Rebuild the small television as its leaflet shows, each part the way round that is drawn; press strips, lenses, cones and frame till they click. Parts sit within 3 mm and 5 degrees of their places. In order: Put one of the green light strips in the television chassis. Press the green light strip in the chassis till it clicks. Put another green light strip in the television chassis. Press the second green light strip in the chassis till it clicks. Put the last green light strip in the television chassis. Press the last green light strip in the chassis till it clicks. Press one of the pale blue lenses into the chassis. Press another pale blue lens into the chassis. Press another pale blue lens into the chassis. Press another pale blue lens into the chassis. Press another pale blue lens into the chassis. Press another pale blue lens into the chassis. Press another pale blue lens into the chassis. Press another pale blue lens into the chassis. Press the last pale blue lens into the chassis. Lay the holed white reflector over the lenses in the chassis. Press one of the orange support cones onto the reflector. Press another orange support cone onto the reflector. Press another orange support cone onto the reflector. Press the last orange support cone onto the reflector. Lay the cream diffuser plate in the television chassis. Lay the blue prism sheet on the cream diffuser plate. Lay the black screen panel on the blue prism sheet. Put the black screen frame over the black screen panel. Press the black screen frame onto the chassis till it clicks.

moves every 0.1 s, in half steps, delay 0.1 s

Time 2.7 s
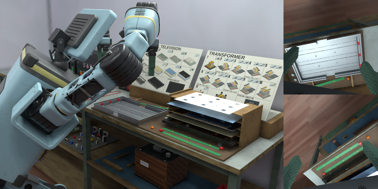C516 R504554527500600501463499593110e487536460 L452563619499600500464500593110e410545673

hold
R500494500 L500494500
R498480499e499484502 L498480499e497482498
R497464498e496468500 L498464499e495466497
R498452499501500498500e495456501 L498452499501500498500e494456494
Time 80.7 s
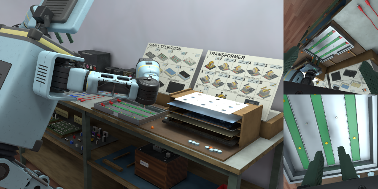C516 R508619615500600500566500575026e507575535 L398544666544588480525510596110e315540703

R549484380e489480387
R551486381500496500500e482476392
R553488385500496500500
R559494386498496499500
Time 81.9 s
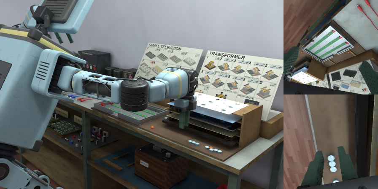C516 R550618548499600500560501580026e495567494 L398544666543588480525510596110e315540703

R532508465
R515504483
R505500496
hold
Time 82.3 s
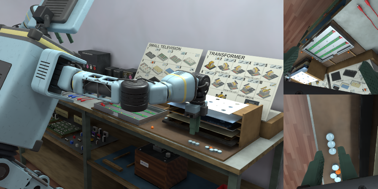C516 R558620540499600500559501581026e496567494 L398544666543588480525510596110e315540703

hold
hold
hold
R500522500
R500542500
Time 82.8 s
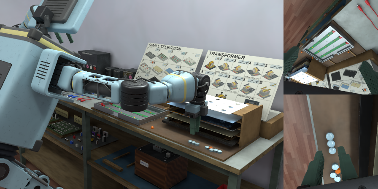C516 R558620540499600500559500581026e496567494 L398544666543588480525510596110e315540703

R500548500
R502540501
R500532500
R501526498
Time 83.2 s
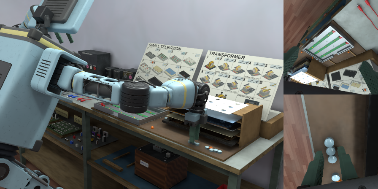C516 R558630540499600500559501581026e496569495 L398544666543588480525510596110e315540703

R499516497
hold
hold
R500500500498500499483
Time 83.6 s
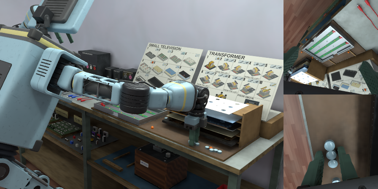C516 R558633540499600500559501580026e496570495 L398544666543588480525510596110e315540703

hold
hold
hold
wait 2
R498478503
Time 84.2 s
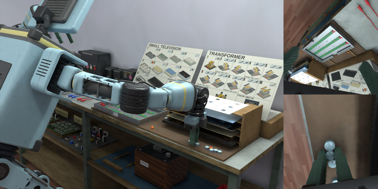C516 R558633540499600499559501580016e496570495 L398544666543588480525510596110e315540703

R491460511502498501500
R468464535
R444482560500498500500e499486495
R426492579500496500500e500492500
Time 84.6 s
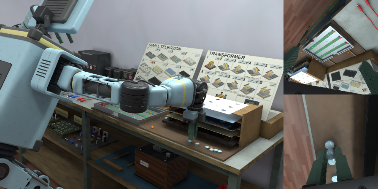C516 R555627543499600500559500581016e495568494 L398544666543588480525510596110e315540703

R416492588500496500500
R414496589499496502500
R414494591
R414494591501496503500
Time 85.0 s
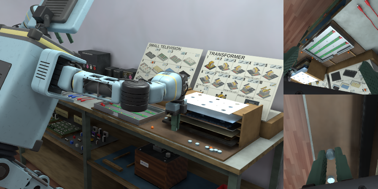C516 R537625561500600499556501583016e496568496 L398544666543588480525510596110e315540703

R415494590
R415494590500496500500e524512554
R415494590500496500500e525512563
R414494591500496500500
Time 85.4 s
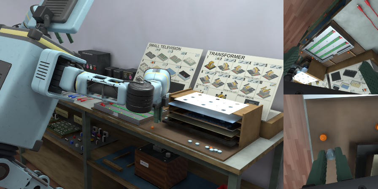C516 R516623583500600499554501584016e503572509 L398544666543588480525510596110e315540703

R414496591502496501500
R415496590502496501500
R415498590500496500500
R415504590500496500500
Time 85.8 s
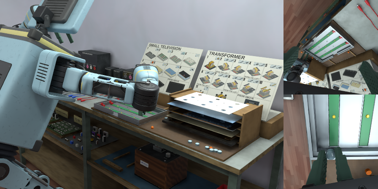C516 R500623600500600499552501586016e506576523 L398544666543588480525510596110e315540703

R416510588500496500500e500516604
R426512579502496501500
R436512567502496501500
R454512547
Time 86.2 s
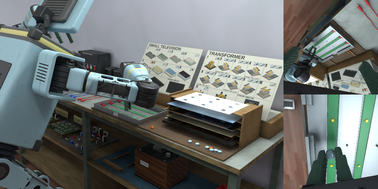C516 R481624620500600499549501587016e505581550 L398544666543588480525510596110e315539703

R469508533500498500500
R485504517
R495502504
hold
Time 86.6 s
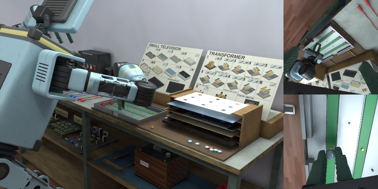C516 R475626626500600499548501588016e504583556 L398544666543588480525510596110e315539703

hold
R501510498
R501520498
R503522499
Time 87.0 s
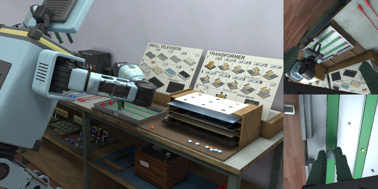C516 R475627626500600499548501588016e504583555 L398544666543588480525510596110e315539703

R502520501
R500520500
R500518500
R500520500
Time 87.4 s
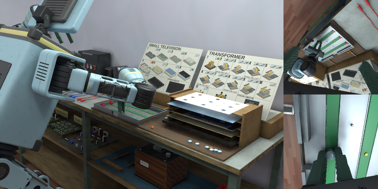C516 R475631626500600500548500588016e503585555 L398544666543588480525510596110e315539703

R498526499
R498528499
hold
hold
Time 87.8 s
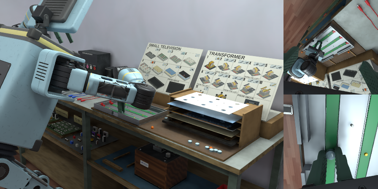C516 R475631626500600500548500588016e503585555 L397544666544588480525509596110e315539703

R499512497
R499502497499500502510
R498498499499500502508
hold
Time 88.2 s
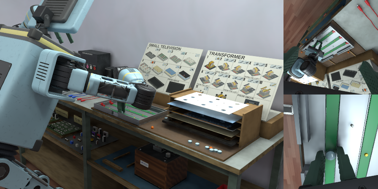C516 R475631626499600500548501588024e503586555 L398544666543588480525510596110e315540703

R500498500
R503496499e504490498
R505478496
R512460488
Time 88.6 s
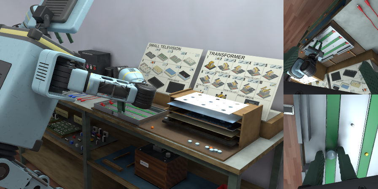C516 R475630626499600499548501588024e504585554 L398544666543588480525510596110e315540703

R536466463500500500503
R563482435
R579494416
R585496410
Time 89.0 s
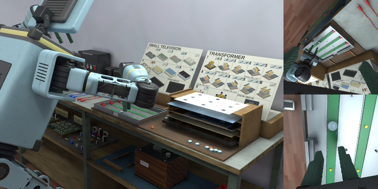C516 R485624616499600500548501588027e506581545 L398544666544588480525510596110e315540703

R588494408e497474394
R586494409e491470397
R587494410e484474408
R588496408e480474414
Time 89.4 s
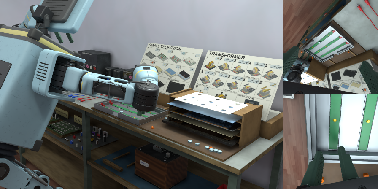C516 R506623594499600500548501588027e505575517 L398544666544588480525510596110e315539703

R588496408
R586494409
R586494409
R588494408
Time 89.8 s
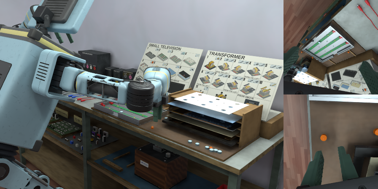C516 R523622576499600500548501588027e501571504 L398544666543588480525510596110e315540703

R588496408
R587496410
R587496410
R585496410
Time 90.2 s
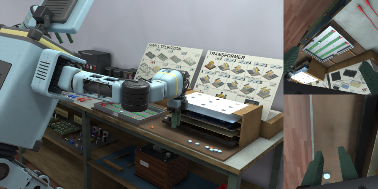C516 R542621557498600500548501588027e496568495 L398544666543588480525510596110e315540703

R578496418
R568496431
R550498450
R533500468
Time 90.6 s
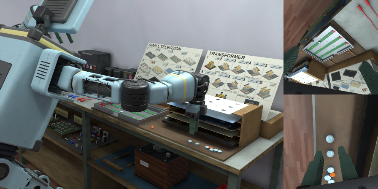C516 R559620539498600500548500588027e496567495 L398544666543588480525510596110e315540703

R516500484
hold
hold
hold
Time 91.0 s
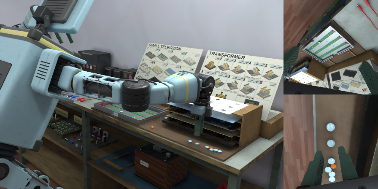C516 R561620537499600500548500588027e496568496 L398544666543588480525510596110e315540703

R500520500
R500542500
R500546500e500502500
R500540500
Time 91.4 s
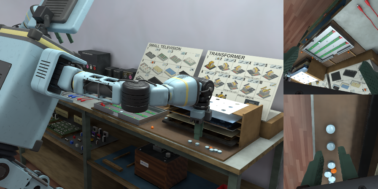C516 R561626537499600500548501588027e496568496 L398544666543588480525510596110e315540703

R502532501
R499528502
R500516500
hold
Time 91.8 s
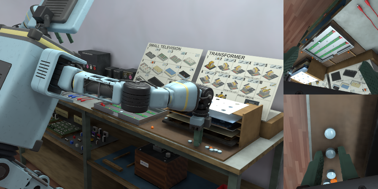C516 R561633537499600500548501588027e497569496 L398544666543588480525510596110e315540703

R500500500
R499498502500500500482
hold
R500500500
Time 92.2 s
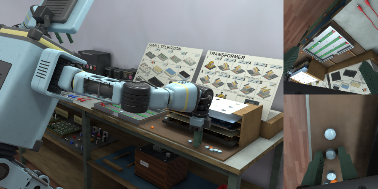C516 R561633537499600500548501588020e497569496 L398544666543588480525510596110e315540703

hold
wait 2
R496478502
R489460510
R466464538
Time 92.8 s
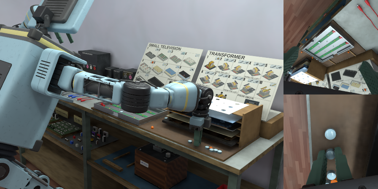C516 R561631537499600500548501588016e497569496 L398544666543588480525510596110e315540703

R440480567
R421488584
R413492593
R411492596
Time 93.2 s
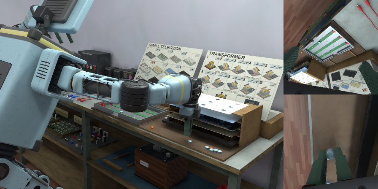C516 R550625549499600500548501588016e496568494 L398544666543588480525510596110e315540703

R411492596e514506524
R411492596e520504537
R411492596e523512548
R412494595
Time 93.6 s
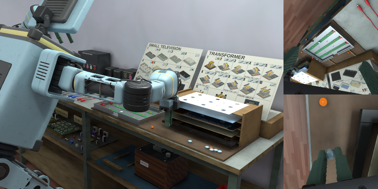C516 R530623570499600500548501588016e499569500 L398544666543588480525510596110e315540703

R416494597
R418496600
R422498605e524522597
R429504609e519520606
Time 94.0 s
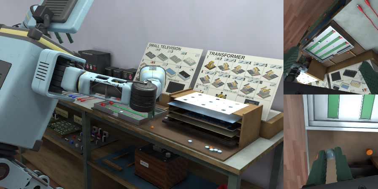C516 R509622594499600499548501588016e505575520 L398544666543588480525510596110e315540703

R434508612e512520614
R441512614e502520619
R443512613e493518619
R448512604e487514606
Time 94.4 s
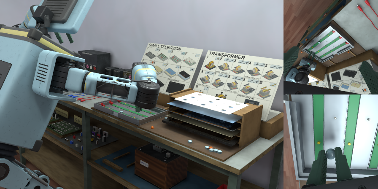C516 R495624618499600499548501588016e506579546 L398544666543588480525509596110e315539703

R455510589e483510592
R466506566
R479504543
R490502522
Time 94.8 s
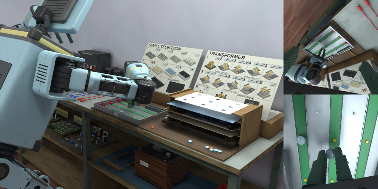C516 R487626634499600499548501588016e503581560 L398544666543588480525510596110e315540703

hold
hold
hold
hold
R502512501
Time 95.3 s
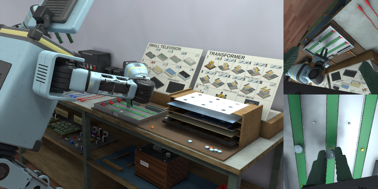C516 R486626637499600500548501588016e503581563 L398544666543588480525510596110e315540703

R502520501
R501522498
R501518498
R500518500
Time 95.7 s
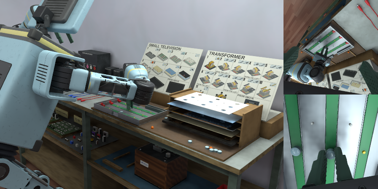C516 R486629637499600499548501588016e502583562 L398544666543588480525510596110e315540703

R500518500
R500520500
R500526500
hold
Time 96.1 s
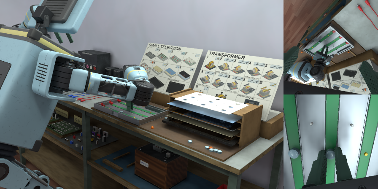C516 R486631637500600500548500588016e502584562 L397544666544588480525509596110e315540703

hold
R500528500
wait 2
R500514500
R500502500498500499510
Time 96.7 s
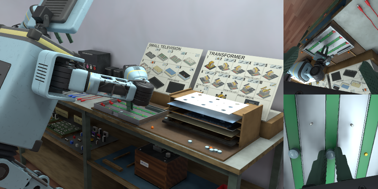C516 R486631637500600500548500588016e502584562 L397544666544588480525509596110e315540703

R500498500498500499508
R499496502500500500500
hold
R501496498
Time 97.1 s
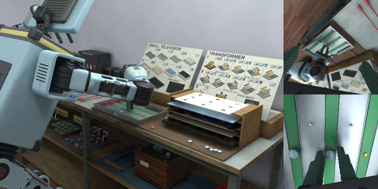C516 R486631637500600499548501588024e502584563 L398544666543588480525510596110e315540703

R505478496
R512458484500500500503e511474485
R533460452500498500500e518474453
R556476419500496500500e522482415
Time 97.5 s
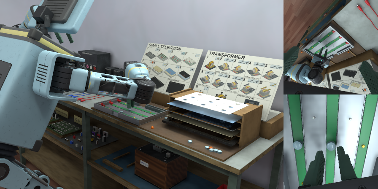C516 R488625635500600499548501588024e503581561 L398544666543588480525510596110e315540703

R572484401500496500500e520486391
R576486394499496502500e513484387
R577484392499496502500e504480389
R577484392500496500500
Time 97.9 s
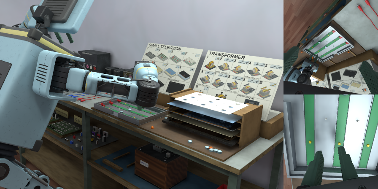C516 R503621613499600499545501589027e507577540 L398544666543588480525510596110e315540703

R577484392500496500500
R577484392498496499500
R577484392498494499500
R577486392
